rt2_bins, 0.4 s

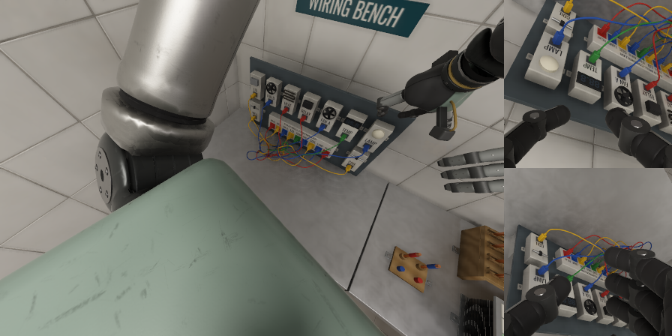R 503 -74 1299, 5 45 -89, -87 46 18, 27, tips 0 -23 145, 23 21 146, 0 21 146, -23 21 146. L 576 86 1299, 40 28 -87, -63 78 -3, 28, tips 0 24 145, 23 -102 129, 0 -22 146, -23 -99 133. Base. Camera 100 52 1570, 35 42 -84, 77 -64 0

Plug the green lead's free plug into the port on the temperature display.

1 128 128 128 128 128 128 201 128 128 128 128 128 128 128 128 128 128 128 128 128 128 128 128 128 128 199 128 128 128 128 128 128 128 128 128 128 128 128 128 128 128
